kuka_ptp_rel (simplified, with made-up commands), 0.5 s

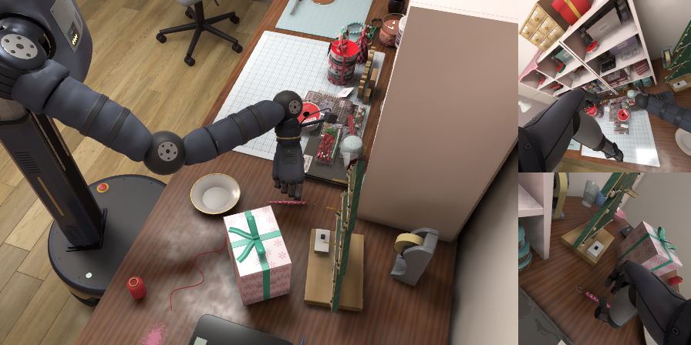R joints 53 19 -53 59 16 -106 123, 629 -289 60, 9 -1 -100, -13 -99 0, 10, tips 18 29 107, 17 65 108, 6 43 74, -10 40 66, -22 39 59. L joints 121 3 -82 82 83 -96 78, 503 -93 502, 0 0 -100, -100 0 0, 96, tips 15 12 123, 21 -106 124, 4 -106 125, -13 -107 122, -28 -104 102. Torso joints 712. Camera 493 -966 1010, 4 62 -79, 100 -8 -2

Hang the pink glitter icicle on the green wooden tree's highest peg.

R: PTP_REL {A1 -1.50, A2 -2.43, A3 -0.34, A4 -7.15, A5 -1.57, A6 6.42, A7 0.52}
